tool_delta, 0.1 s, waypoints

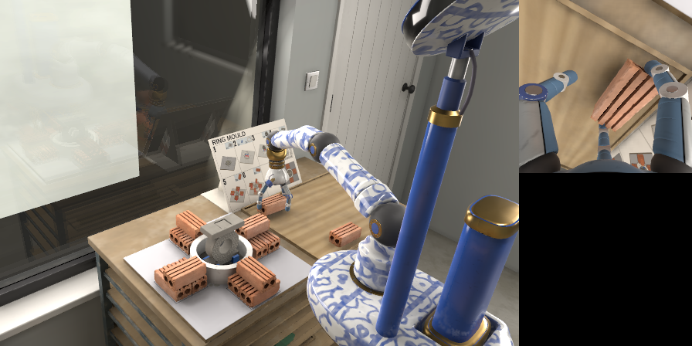R 139 922 1529, 11 98 -14, -62 18 76, 116, tips 0 -54 147, 64 32 149, -65 33 149. Base. Camera 984, 3 46 89, 100 -7 0

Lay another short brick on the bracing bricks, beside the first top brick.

R500497484500499501486t500501500i481496503m519496503 B500501500
